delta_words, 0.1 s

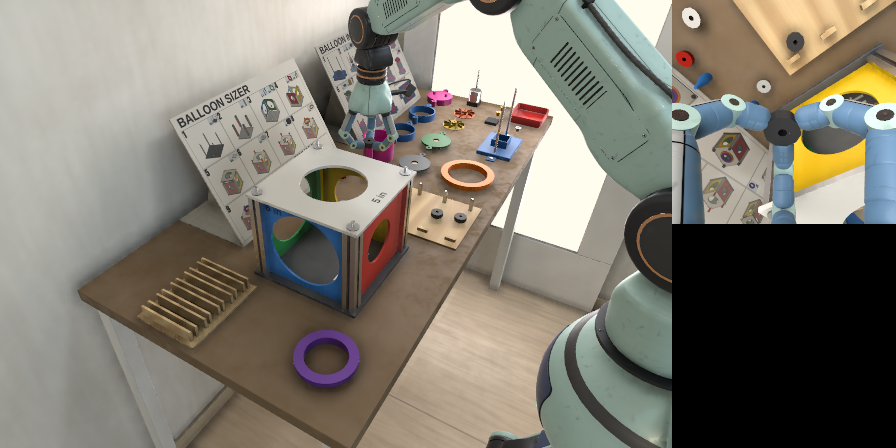R 69 515 956, 0 100 1, -15 1 -99, 22, tips 0 -20 131, 17 9 132, -16 8 132. Base. Camera 690, 0 60 80, 100 0 0

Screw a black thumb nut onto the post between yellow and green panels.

R left 40 up 28 near 12 ccw 17 close 15t500505498i494496496m507496495 B500500500
